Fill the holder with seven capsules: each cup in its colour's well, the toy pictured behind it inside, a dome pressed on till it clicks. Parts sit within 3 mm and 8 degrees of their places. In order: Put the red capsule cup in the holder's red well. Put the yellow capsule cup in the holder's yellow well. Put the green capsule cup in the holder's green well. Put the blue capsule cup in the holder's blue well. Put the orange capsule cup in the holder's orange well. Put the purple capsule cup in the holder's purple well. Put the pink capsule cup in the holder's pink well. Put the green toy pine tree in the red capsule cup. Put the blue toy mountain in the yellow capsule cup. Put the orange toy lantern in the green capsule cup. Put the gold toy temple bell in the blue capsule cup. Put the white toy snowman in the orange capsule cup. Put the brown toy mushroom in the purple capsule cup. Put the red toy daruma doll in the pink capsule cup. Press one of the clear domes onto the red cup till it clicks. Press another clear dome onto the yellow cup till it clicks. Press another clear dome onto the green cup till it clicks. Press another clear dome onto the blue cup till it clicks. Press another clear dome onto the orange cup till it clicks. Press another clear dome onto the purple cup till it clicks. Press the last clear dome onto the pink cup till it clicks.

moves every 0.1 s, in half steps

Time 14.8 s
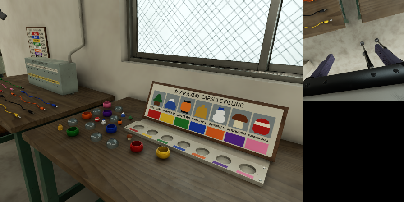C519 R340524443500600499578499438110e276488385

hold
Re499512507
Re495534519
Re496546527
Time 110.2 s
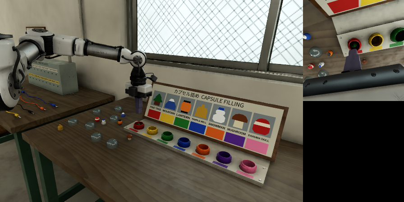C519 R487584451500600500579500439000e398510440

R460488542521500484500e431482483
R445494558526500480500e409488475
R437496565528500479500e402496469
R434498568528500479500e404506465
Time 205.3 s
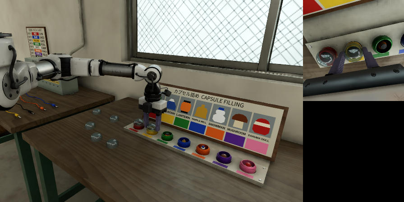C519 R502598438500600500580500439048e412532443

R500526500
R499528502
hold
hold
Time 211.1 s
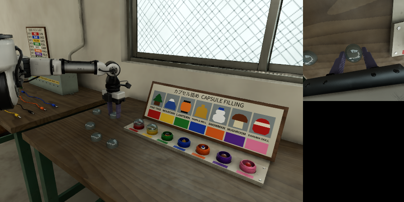C519 R456598473500600500579500439044e375533435

R529434477
R554444459
R574464444500500500500e547474518
R582482438e556484520
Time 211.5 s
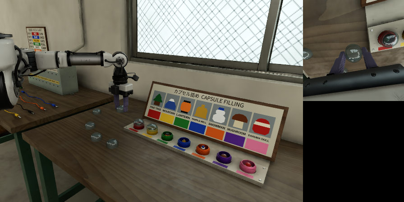C519 R468588464500600500579500439044e380527437

R584494435
R584502435
R584502435
R584500435
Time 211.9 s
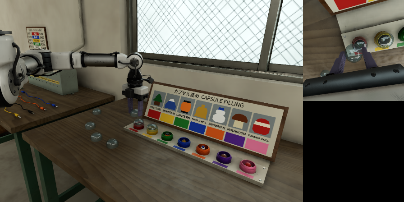C519 R485588451499600500579501439044e394528441

R584500435
R586500436
R586500436
R584502435
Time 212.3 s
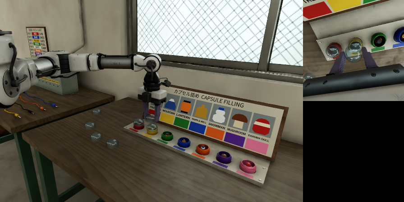C519 R503588437499600500579501439044e411529443

R578508440
R570516446500500497500e572482494
R554526459
R533530475
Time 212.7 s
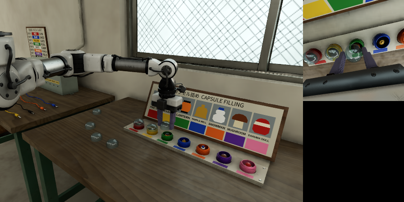C519 R516592427500600500579500439044e426528442

R516528487500500500500
R505514497
R503504500
hold
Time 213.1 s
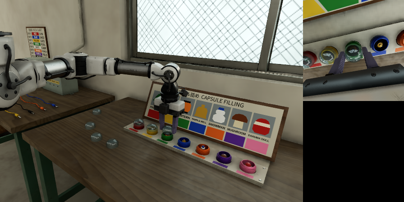C519 R517594426500600500579500439047e429530441

hold
R497502500
R497504500
R499508502
R500510500500500500504
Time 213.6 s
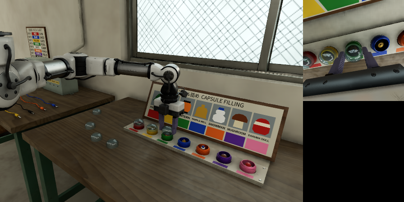C519 R517595427500600500579500439048e428531441

R500510500
R500508500
R500506500
R500506500
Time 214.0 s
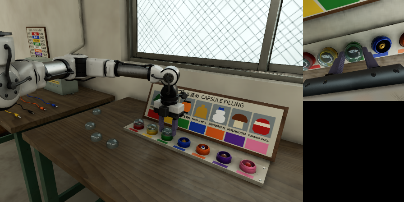C519 R517597427500600500579500439048e428532441

hold
R500502500
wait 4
R500500500500500500490
hold
R500504500
R500510500
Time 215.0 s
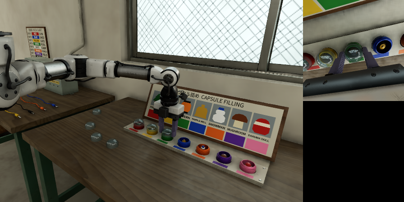C519 R517598426500600500579500439048e428532441

R500514500
R502520501
R500526500
R500532500
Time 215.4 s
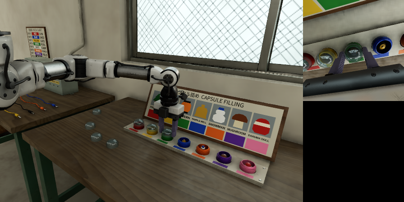C519 R517598426500600501579500439048e428533441

R500534500
hold
hold
R500516500500500500514e503498500
R500504500
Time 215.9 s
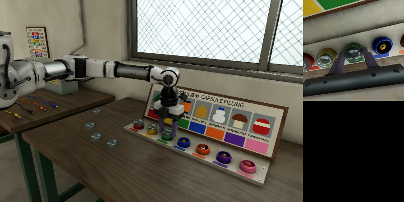C519 R517598427500600501579500439048e428533441

R500502500
R500498500
R498480499
R494464501
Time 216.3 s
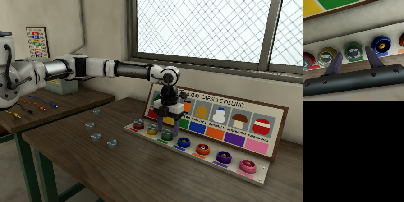C519 R517596426500600501579500439062e428532441

R475456508
R448458517e448476509
R420470525499500502500
R402486531e402488505
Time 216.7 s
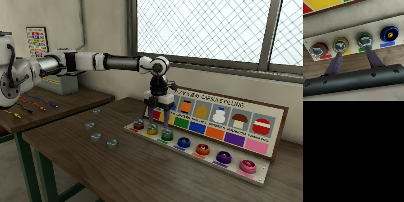C519 R505588430500600501579500439062e418527443

R394498532e391496501
R391500535e390494492
R392500533e392500487
R392502533e396500479
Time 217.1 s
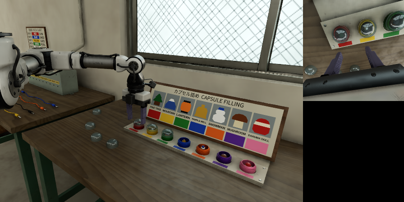C519 R483588437500600500579500439062e395527442

R392500533e394498472
R391502535e394496465
R393498536
R392502533
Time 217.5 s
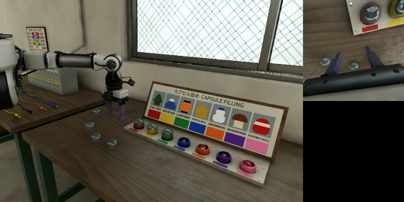C519 R461588444501600500579500439062e373526434

R392500533
R394502532500500503500e417496447
R402504531e428492449
R414506526e438498452
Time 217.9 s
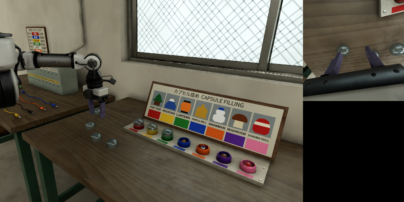C519 R440589450500600500579500439062e355526424

R435512519e455508466
R455516514e473508476
R478512508e488504490
R492506504e498502496
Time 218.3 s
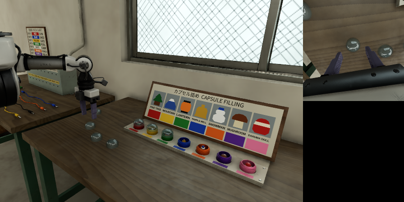C519 R432591453500600500579500439062e349528418

Re500498500
R500500500
R500502500
R500520500
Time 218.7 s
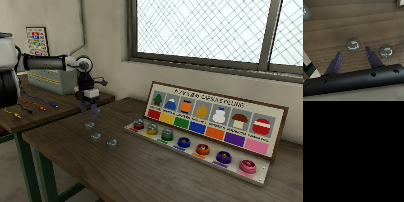C519 R432592453500600500579500439062e349528418

R500538503
R500550503
R500554503
R499544502
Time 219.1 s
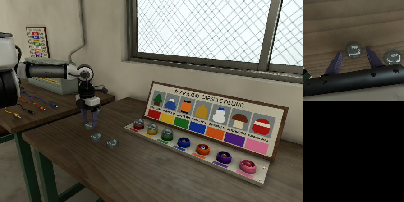C519 R432602453500600500579500439062e349533418

R500530500
R500514500
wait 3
R500500500500500500480
hold
hold
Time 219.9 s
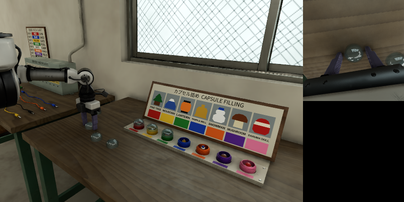C519 R432604453500600500579500439062e349535418

hold
hold
hold
R500490500e503490503
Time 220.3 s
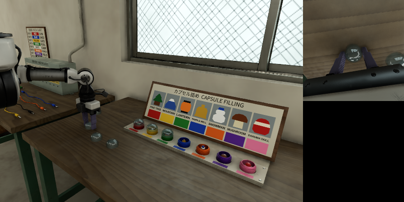C519 R432605453500600500579500439044e349535418

R500472500e497476500
R508450496500500500497
R519434492
R542432483
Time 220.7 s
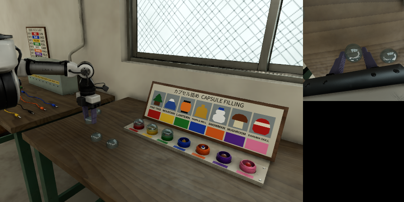C519 R433595453500600500579500439045e350530419

R572448472
R594468464e568484553
R605486460498500499497e581488556
R607498458498500499497
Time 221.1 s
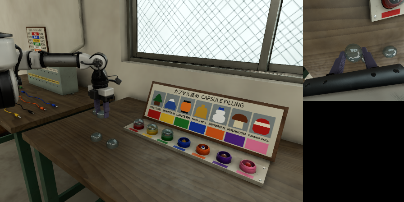C519 R451588446499600500579500439044e362526429

R608502459498500499497
R608498459501500498497
R607500458501500498497e602498540
R607500458498500499497e604498534
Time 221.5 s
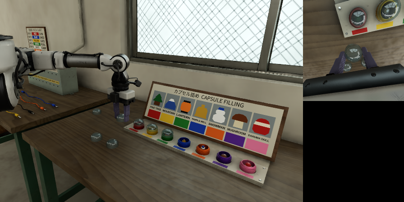C519 R473588438500600500579500439044e383526438

R607500461498500499500e612500527
R607502458e610506520
R607502458
R607500458
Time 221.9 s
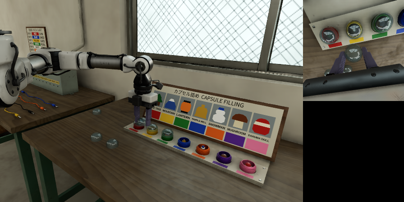C519 R495588429499600499579500439044e406527443

R607498458
R607498458
R607500461
R601506462e600494482
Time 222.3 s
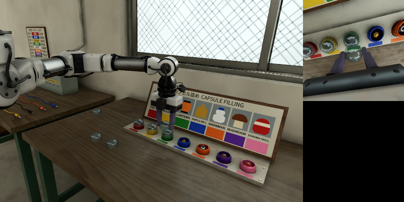C519 R517588421499600500579500439044e429529441

R590514465500500497500e586496477
R568522473e566502479
R544532484
R522530492
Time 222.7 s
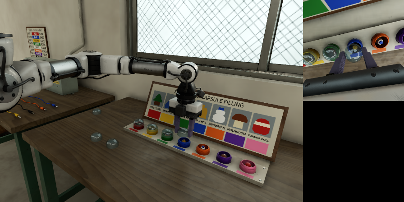C519 R532593415500600500579500439044e444529437

R507516498
hold
hold
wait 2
R497502500
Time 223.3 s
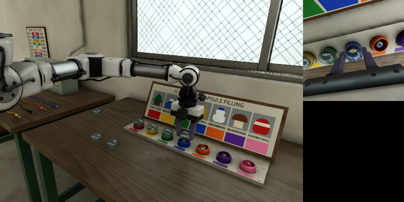C519 R532595415500600500579500439044e445530437

R496504499
R496506499
R498506499
R500506500
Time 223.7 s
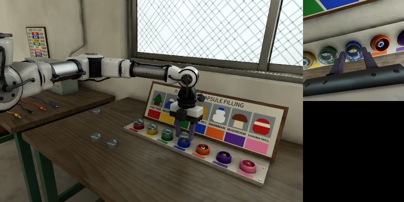C519 R532596415500600500579500439044e444531437

R500506500
R500508500
R500508500
R500508500
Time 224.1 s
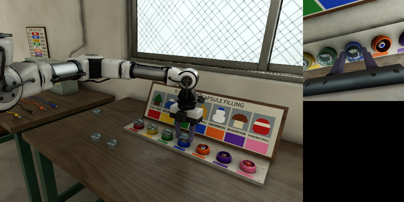C519 R532597415500600500579500439045e444532437

R500506500
R500504500500500500505
hold
hold
hold
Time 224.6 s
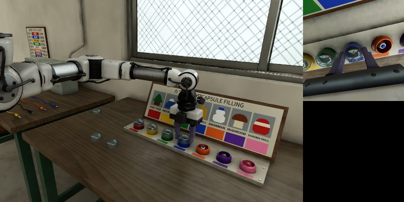C519 R532598415500600500579500439047e444532437

hold
R500500500500500500504
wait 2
R500500500500500500490
hold
R500502500
R500508500
R500514500
R500518500
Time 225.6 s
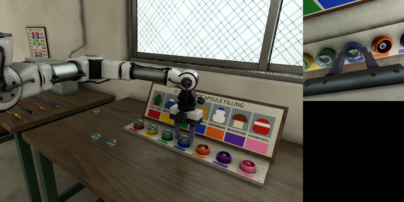C519 R532598415500600500579500439047e444533437

R500524500
R500530500
R500532500
hold
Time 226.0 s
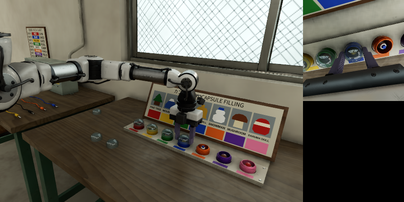C519 R532599415500600500579500439047e444533437

R500530500
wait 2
R500516500499500502515
R500504500
R500500500
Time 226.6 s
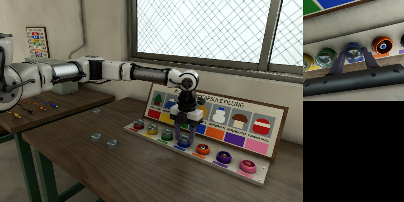C519 R532598415500600500579500439047e445533437

R500498500
R500482500e496484502
R497466500
R475456503
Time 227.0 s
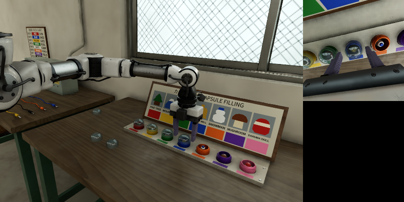C519 R531594415500600500579500439062e444531437

R448458507
R419470514e423482525
R402484515e406486524
R394496516e395494520
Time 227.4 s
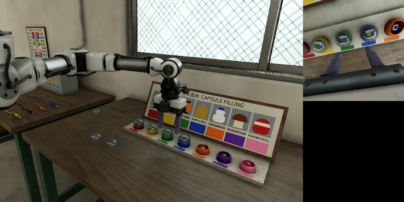C519 R514588417500600500579499439062e430527441

R391502516e396498513
R390502518
R390500518
R391502516
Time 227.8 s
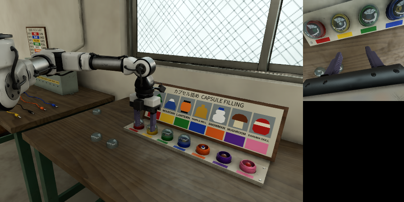C519 R492588421501600499579499439062e407527443

R391502516500500503500e389496487
R391502516e388490476
R391502516e385492470
R389504515e384500459
